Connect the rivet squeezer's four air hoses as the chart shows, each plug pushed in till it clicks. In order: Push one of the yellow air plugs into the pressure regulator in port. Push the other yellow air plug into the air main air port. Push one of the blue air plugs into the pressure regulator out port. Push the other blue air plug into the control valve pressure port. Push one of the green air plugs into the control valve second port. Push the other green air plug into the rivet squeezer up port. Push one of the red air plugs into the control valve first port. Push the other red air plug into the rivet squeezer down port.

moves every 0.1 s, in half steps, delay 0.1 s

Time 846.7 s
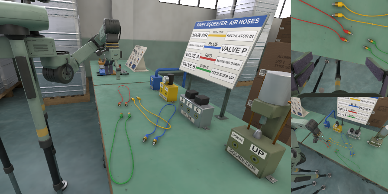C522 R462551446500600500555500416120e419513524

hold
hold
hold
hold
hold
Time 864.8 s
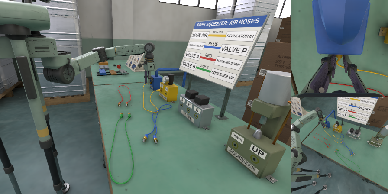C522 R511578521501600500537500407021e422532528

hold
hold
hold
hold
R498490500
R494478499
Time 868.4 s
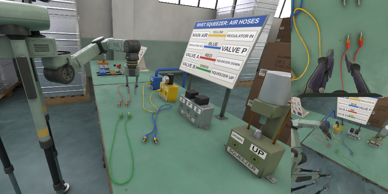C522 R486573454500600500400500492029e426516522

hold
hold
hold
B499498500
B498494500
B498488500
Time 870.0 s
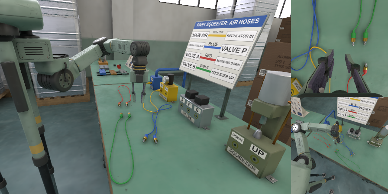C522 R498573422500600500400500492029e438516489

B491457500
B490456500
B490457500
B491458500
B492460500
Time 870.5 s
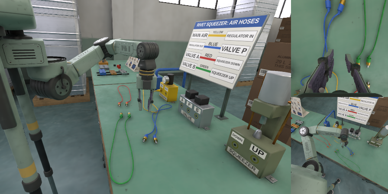C522 R506573402500600500400500492029e445516471

B492462500
B492465500
B493468500
B493471500
B494475500
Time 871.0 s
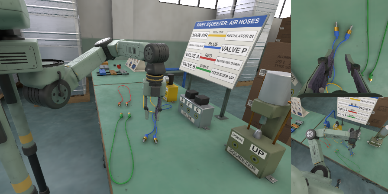C522 R513573383500600500400500492029e452516452

B496479500
B497484500
B498489500
B498494500
hold
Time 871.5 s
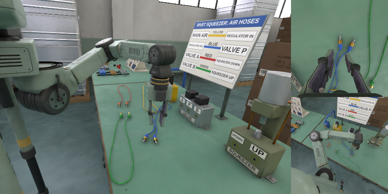C522 R516573374500600500400500492029e456516442

hold
hold
hold
hold
R500512498500498500497
R500526496500494500500
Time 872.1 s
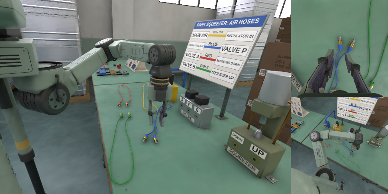C522 R516573374500600500400500492029e456516442

R500536496500494500500
R500540496500496500500
R500544498
R500544500
R500536500
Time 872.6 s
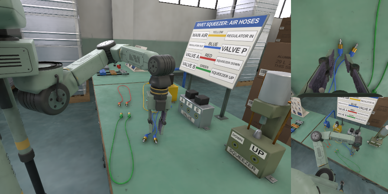C522 R516583374499600500401499488026e458519442

R498524498
R498514500
R500504500
hold
R500500500500498500473
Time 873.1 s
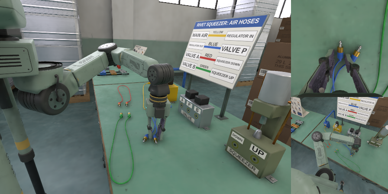C522 R516589373499600500401500488026e458521443

hold
R500500500500500500500
hold
hold
hold
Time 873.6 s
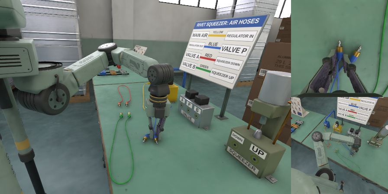C522 R516589373500600500401500487014e458521442

hold
hold
hold
hold
R500484500
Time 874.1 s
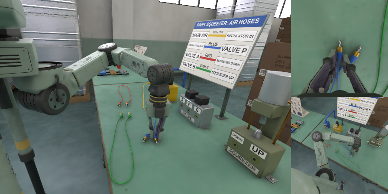C522 R516589373500600500401500487013e458521442

R500466504
R501448514500504500500e484484502
R501436526500512500500e477490506
R499432544500534500500
R498436559500560500500
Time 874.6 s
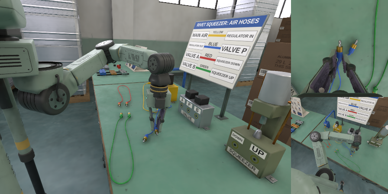C522 R516578376500600500400500491013e455518443

R499458564500584500500
R499480568500602500500
R500494572500610498500
R499500568500606498500e478562522
R499500568500608500500e474538517
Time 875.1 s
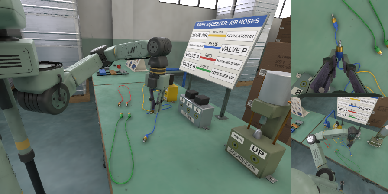C522 R516568396501600498431502572013e445531450

R499502566500606500500e467512512
R499500566500602500500e463492508
R499500566498602500500e468494505
R499500564498602500500e470490503
R499502566498606500500e474492503
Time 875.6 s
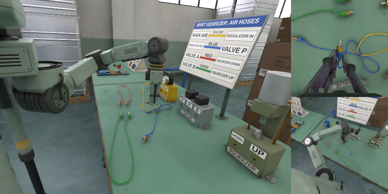C522 R516568412499600497510503599013e438531452

R499500566500604500500e480484500
R499498566500604500500e478474498
R499500566500604500500e484480498
R499500570500610500500e486482497
R501500568500608502500e489478495
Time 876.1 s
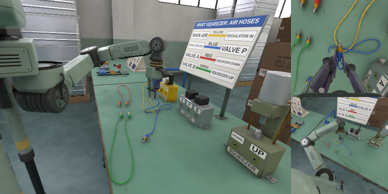C522 R515568430496600498588505547013e432527452

R501498570500610502500e493478495
R503500570500610502500e498486496
R505504570500610502500e494488497
R509512569502608500500
R513522567502600500500
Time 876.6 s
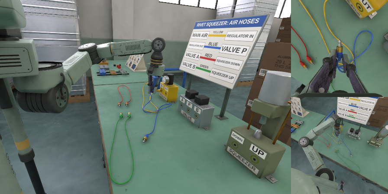C522 R516569449494600502586506449013e431523451

R524532560502584500500
R537538546502558500500
R537534530502534500500
R528526515502514500500
R517512506
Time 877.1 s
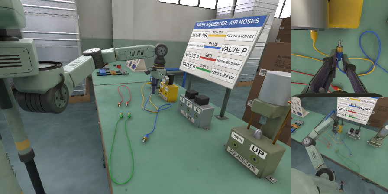C522 R523576463496600506538507408013e436530452

hold
hold
R502502498
R508502501
R515502505500500502500
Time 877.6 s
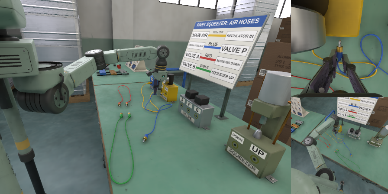C522 R525578464497600507537507407013e438530452

R521500508
R521500508
R521500508
R523500508
R523500508
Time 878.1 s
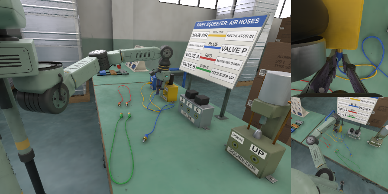C522 R529578466496600506537508407013e443530451

R523500508
hold
hold
R504502502
R498502498
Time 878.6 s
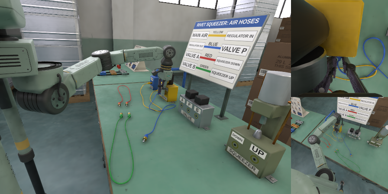C522 R532578467494600506537508407013e446530450

R496500498
R498500498
hold
hold
R498500498498500500517
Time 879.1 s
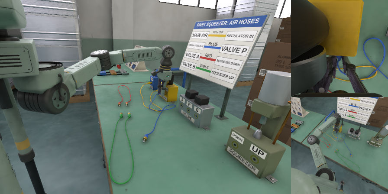C522 R531578467496600507537508407013e445530450

hold
hold
hold
hold
hold
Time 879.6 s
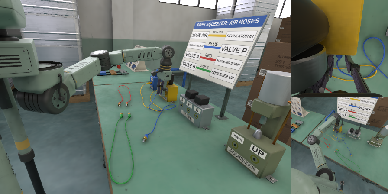C522 R531578466496600506537507407030e445531450

hold
hold
R498488498
R493476495
R480464486500496500500
R471460473500488500500
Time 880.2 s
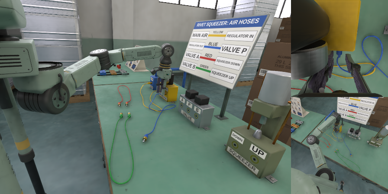C522 R530575466496600506537507407030e445529450

R469470453500466500500
R473486436500440500500
R478496428498414500500
R482500427498400498500
R484500425498394498500
